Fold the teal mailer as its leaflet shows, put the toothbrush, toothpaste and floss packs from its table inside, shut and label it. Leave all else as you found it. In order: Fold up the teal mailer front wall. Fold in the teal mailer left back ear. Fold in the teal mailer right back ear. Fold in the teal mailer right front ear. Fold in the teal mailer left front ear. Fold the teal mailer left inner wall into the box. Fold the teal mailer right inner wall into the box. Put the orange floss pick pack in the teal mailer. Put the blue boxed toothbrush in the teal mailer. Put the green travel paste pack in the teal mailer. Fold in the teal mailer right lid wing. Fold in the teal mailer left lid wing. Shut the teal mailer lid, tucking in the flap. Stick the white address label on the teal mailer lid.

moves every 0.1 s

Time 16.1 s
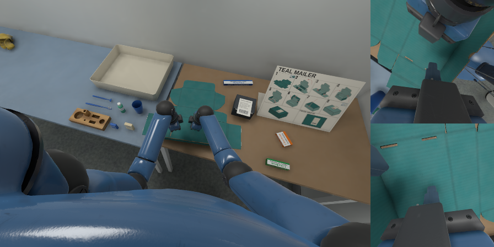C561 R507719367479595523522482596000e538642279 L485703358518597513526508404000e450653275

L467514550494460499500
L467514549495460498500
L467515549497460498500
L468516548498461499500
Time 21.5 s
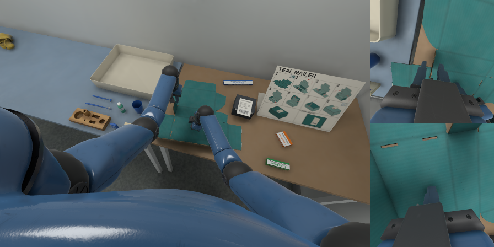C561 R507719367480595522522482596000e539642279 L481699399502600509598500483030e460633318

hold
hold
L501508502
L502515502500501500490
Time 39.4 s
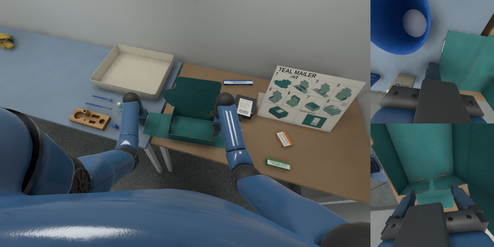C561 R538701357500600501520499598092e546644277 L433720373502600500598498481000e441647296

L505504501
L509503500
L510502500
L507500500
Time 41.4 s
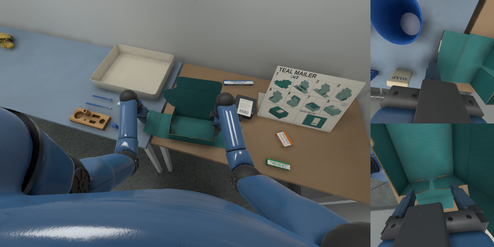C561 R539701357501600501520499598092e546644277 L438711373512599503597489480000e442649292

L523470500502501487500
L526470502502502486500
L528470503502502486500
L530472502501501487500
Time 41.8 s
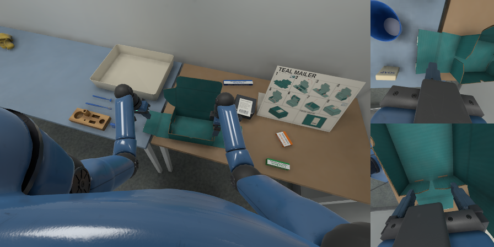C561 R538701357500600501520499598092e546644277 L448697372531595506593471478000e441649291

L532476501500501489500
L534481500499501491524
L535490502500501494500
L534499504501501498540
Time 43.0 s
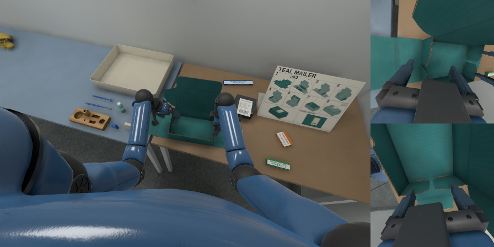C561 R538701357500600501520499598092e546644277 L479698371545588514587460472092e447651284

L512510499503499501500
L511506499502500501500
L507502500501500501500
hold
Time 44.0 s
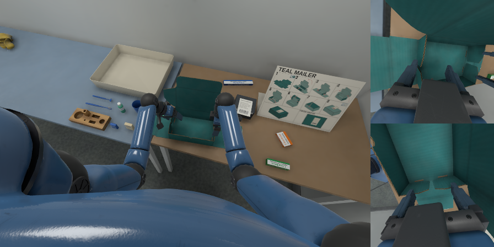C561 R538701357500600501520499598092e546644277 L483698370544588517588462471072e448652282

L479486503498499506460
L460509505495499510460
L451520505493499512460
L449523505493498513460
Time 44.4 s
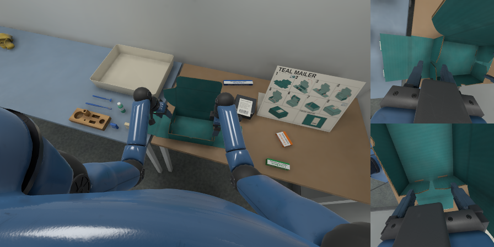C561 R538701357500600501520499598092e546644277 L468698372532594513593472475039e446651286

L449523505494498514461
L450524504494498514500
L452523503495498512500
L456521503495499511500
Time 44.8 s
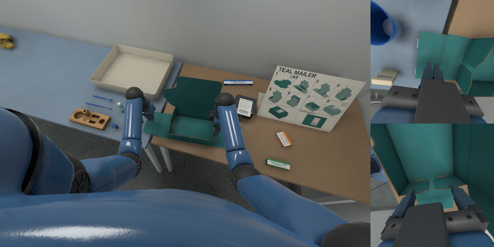C561 R538701357500600501520499598092e546644277 L448707373515599506597487479008e443649291

L464517503496499510500
L475513502498499507500
L487507501499500504500
hold
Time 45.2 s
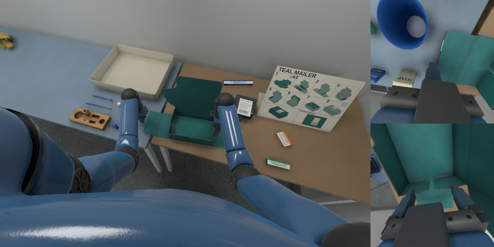C561 R538701357500600502520498598092e546644277 L434713374503600501598498480000e441648295

hold
L501501501
L501503502
L501510503
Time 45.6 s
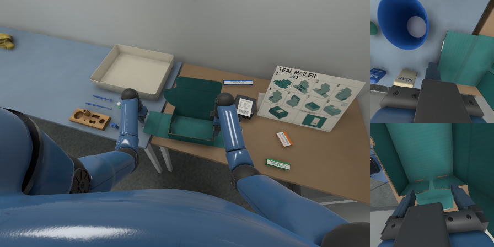C561 R538701357500600502520498598092e546644277 L434714374502600501598498480000e441648295

L501516504
L500515503
L501511502
L506506500500500499500
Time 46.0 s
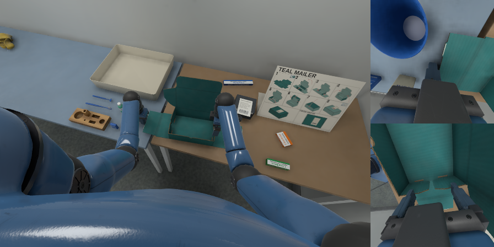C561 R538701357500600502520498598092e546644277 L434719375502600501598498480000e441647296

L510501499500501497500
L509495499499501492500
L507489500499500487500
L508485500498500482500
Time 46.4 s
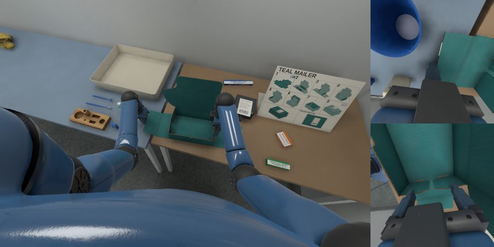C561 R538701357500600501520498598092e546644277 L437717374513599501597487479000e440647296

L510482500498501480500
L512479499499501480500
L515475499500501482500
L519472498502501488500
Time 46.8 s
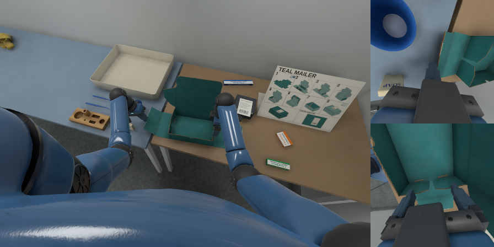C561 R538701357500600501520498598092e546644277 L442707373542591498589459479000e436646297

L520472498503501494500
L514483499502501498500
hold
hold
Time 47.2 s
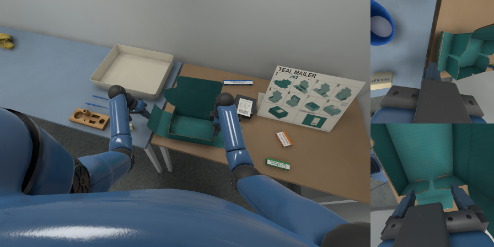C561 R538701357500600502520498598092e546644277 L447699373546589501586455476000e437648295

L500501501
L502498501
L512488499502499502500
L523478498503499503500
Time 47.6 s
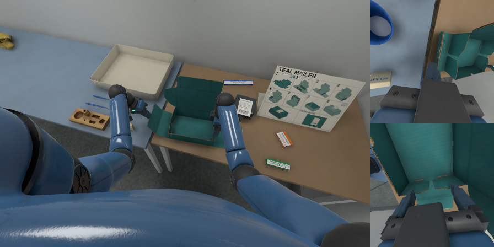C561 R538701357500600501520499598092e546644277 L448698372546589501586456477000e439648293

L530477500
L534481504501500501524
L535490506501500500500
L535499507501500499540
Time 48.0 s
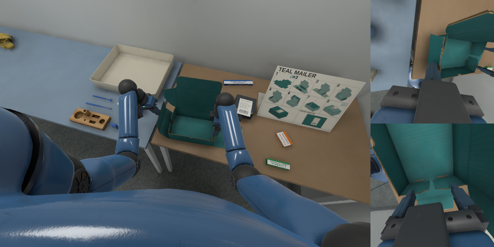C561 R538701357500600501520499598092e546644277 L461689372543590505588459476000e443649291

L530505504502500499540
L524508501503500499540
L519510499503500499540
L515513500504500500540
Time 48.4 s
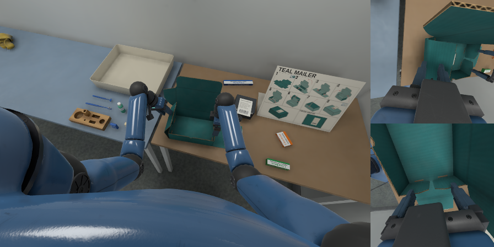C561 R538701357500600501520499598092e546644277 L473691373544589508587459474030e446650289

L512516500504500500540
L511518500504500500538
L511518500504500500500
L513515499503500500492
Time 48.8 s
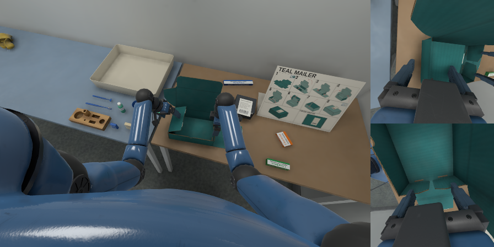C561 R538701357500600501520499598092e546644277 L479698372545588514587461472090e447651285

L514510499502500500500
L512506499502500501500
L506504499
L502502500
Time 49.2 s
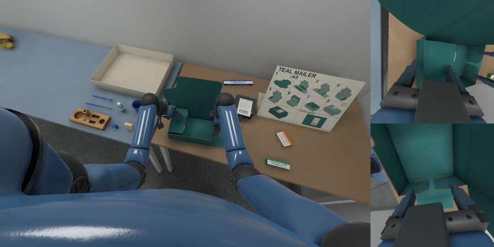C561 R538701357500600501520499598092e546644277 L483701371544588517588462470072e448652282

hold
hold
hold
hold
R501512496498500500491 L502507501502499502493
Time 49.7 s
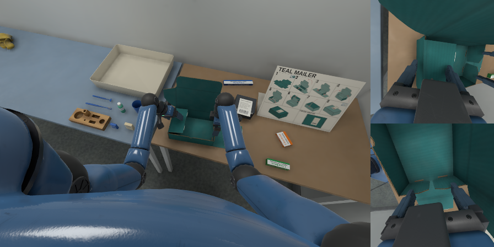C561 R538701357500600501520499598092e546644277 L484701371544588517588462470072e448652282

R500512495 L503513501505498504491
L503518500507497508500
L501519500508496511500
L500519500509495512494
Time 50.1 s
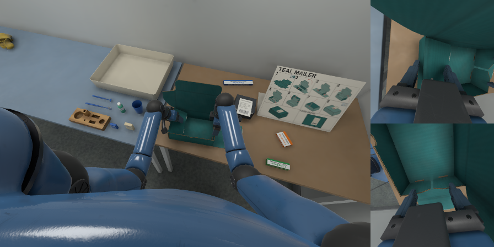C561 R538702356500600501520499598082e546644276 L484706370536590525591472471063e449653276

L498520499509494512487
L497520499509494512500
R500510496499500500487 L497520499508495510490
L493511501507496508478
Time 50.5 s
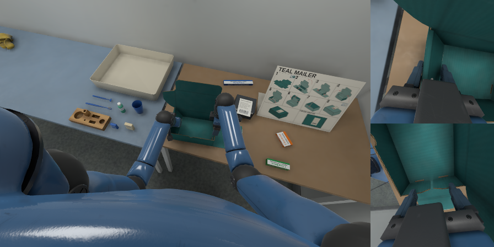C561 R538702356500600501520499598082e546644277 L483714370515589543597494477043e449654270

L491506501506497505460
L491501502504497505490
R502509499 L488500503503496507490
L490500504502497506490
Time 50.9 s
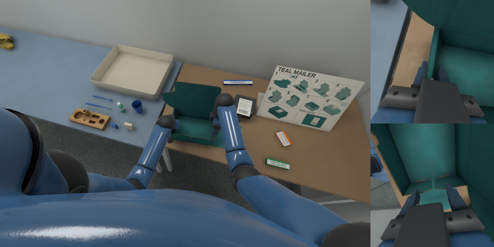C560 R538702356500600500520500598069e545644277 L479714371508587549598502481026e447654268

L493500503501498504490
L495502503501498504490
L498501503501499503477
hold
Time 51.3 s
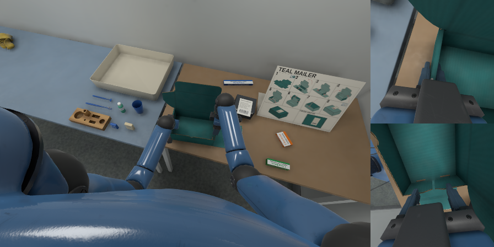C561 R538702355500600500520500598069e546644277 L478714371506586550598503482014e448654267

hold
hold
hold
L499507502500499502507
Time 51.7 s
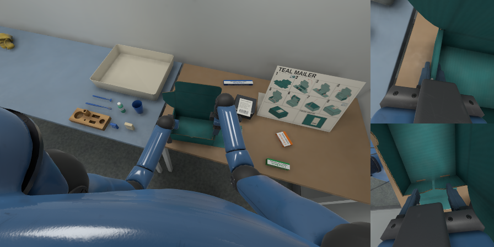C561 R538702356500600500520500598069e546644277 L478714371506586550598503482014e448654267

L499511502
L499515502
R500506500 L499519502
R500495500 L499521502
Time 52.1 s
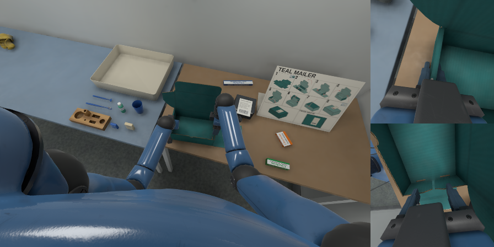C560 R538702356500600500520500598068e546644277 L478716371505587549598504482015e448654269

R503484500500503501460 L499520502500499502505
R517487500499517502460 L499519502
R533500500497532502460
R540511501496540502460
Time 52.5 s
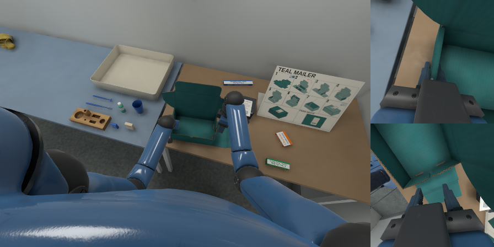C560 R546698355498600499544502590052e549645277 L478716372505587549598504482015e449654270

R542518501496542501460
R542523500497542500462
R541525499498542499500
R540525498499542498500
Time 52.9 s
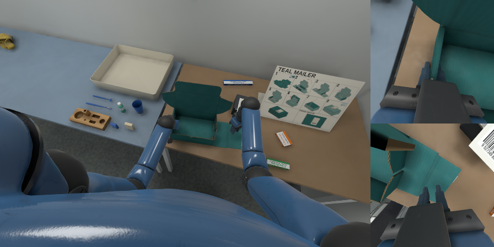C560 R566708353495600497593505537012e556645276 L478716372505587548598504482015e448654270

R538524499500540497500
R532521499500534498500
R526517500501527499500
R519513501501520499500
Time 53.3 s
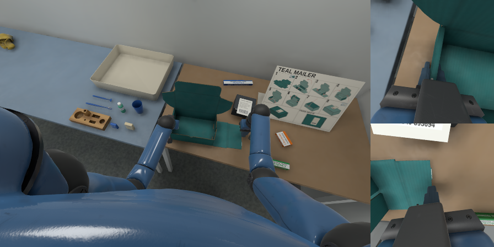C560 R579716351497600500599503490000e560645275 L478716372505587548598504482015e448654270

R513510501500514499500
R507506502500507499500
hold
R501502503
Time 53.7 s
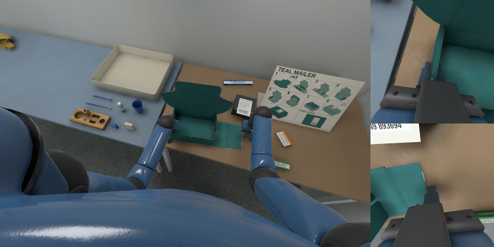C560 R582717350498600501598502480000e561645275 L478716372505587548598504482015e448654270

R501502504499500500500
hold
R500502503
L499517503502499501509
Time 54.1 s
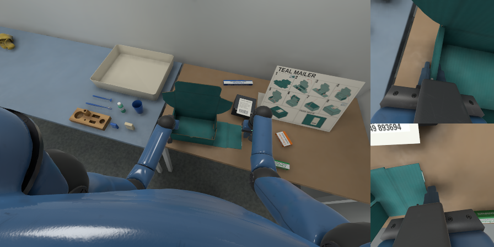C560 R582717350498600501598502480000e561645275 L478716372505587548598504482015e448654270

R499507505 L499514503
R499511507500499500500 L499511503
R500510506 L500510503
R499507503
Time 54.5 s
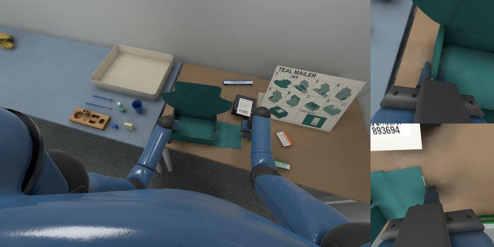C561 R582720351498600501598502481000e562644276 L478716371505587548598504482015e448654268

R495504502
R491504503 L500510503
R492503503
R494501503
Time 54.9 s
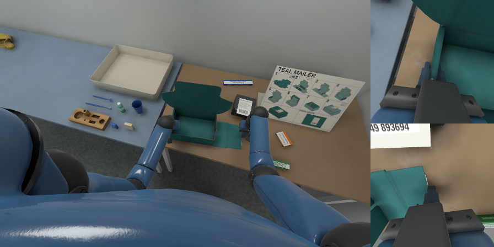C560 R580720351499600501598501481000e561644276 L477716371505587548598504482015e448654269

R495497503
R494492502501500501500
R493488502502500502500
R492487503502499503500
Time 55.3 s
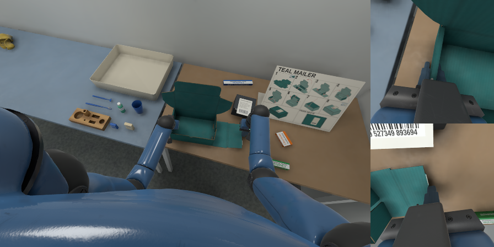C560 R579716352499600503598502481000e560645275 L477716371505587548598504482015e448654269

R492486503502499503500
R493486503503500503500
R502491501501500501500
R511498499
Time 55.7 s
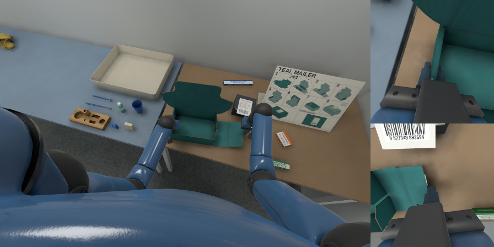C560 R580710352497600505598504482000e560646272 L478716371505587548598504482015e448654269

R511514499498500499500
R506527501497500498500
R502525502
R499516502499500500500
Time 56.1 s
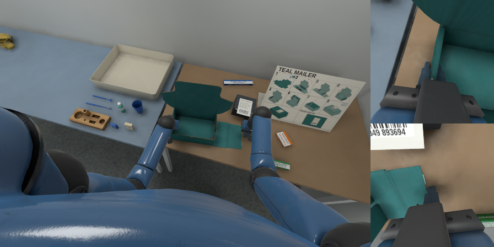C560 R582718351499600502598502481000e561645275 L478716371505587548598505482015e448654269

R495507502500500501500
R491501503500500503500
R492495504502500508500
R493490504504500514500
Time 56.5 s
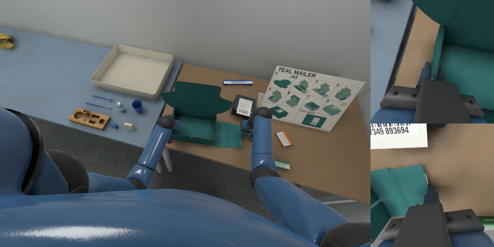C560 R580719352493600504598507481000e562645275 L477716371505587548598504482015e448654269

R491486503505499518500
R488482504506499519500
R485479505506499519500
R481476506507499518500
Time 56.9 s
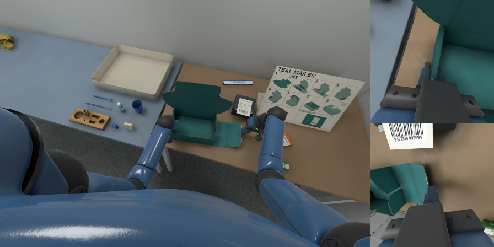C560 R576709353465593513592537485000e565645273 L477716371505587548598504482015e448654269

R478473506506499512500
R476471507505499505500
R474472507504500500500
R471474508503500497500
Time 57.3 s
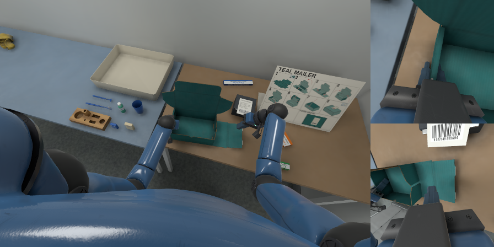C560 R565696355460589520590543488000e563647269 L478716371505587548598505482015e448654269

R470477507
R469481507500500499524
R468490507501500500500
R468499508502500500540
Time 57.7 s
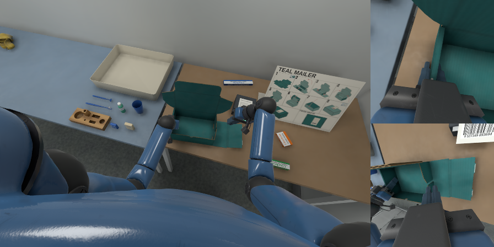C560 R552689357462590522591541489012e558648268 L478716371505587548598505483015e448654269

R472505508502500500540
R478508507502500500540
R483510506503500500539
R486512506504500499540
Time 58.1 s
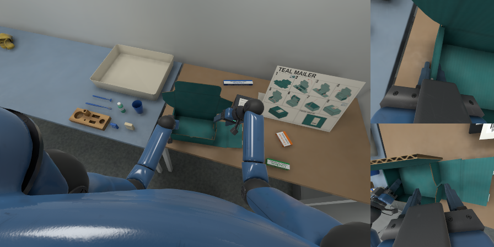C560 R542692359463589525591541491069e554649267 L478716371505587548598505483015e448654269

R489515506504500499530
R491518506504500499513
R490517505503500499500
R488514504502500500480
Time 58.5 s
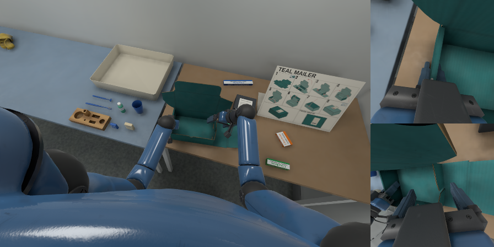C560 R537699361464588530592540493083e552650264 L478716371505587548598505483015e448654269

R488510504502501499500
R489506503502501498500
R494503502
hold
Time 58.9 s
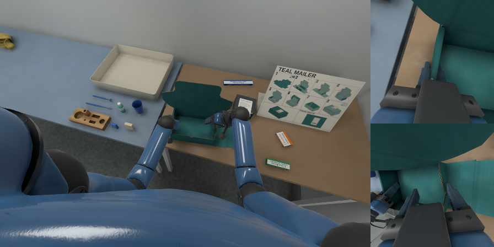C560 R534701361466588533592538493072e551650263 L478716371505587548598505483015e448654269

hold
hold
hold
R501502503
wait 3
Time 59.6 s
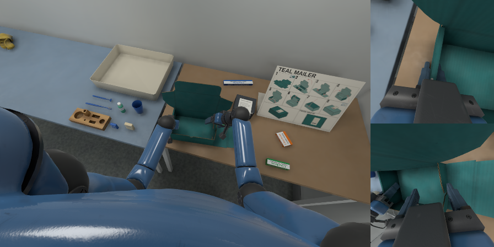C560 R534701362466588532592538493072e551650263 L478716371505587548598505483015e448654269

R500484502
R503471502499500499460
R521487499496501495460
R540512496492502492460
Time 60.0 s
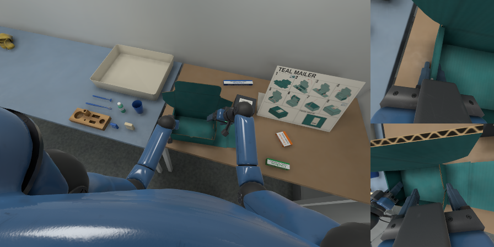C560 R536693362467589532593537493071e552650264 L478716371505587548598504483015e448654269

R549523495490502490460
R551523494490502489460
R551523493489502489465
R551523492489501490500
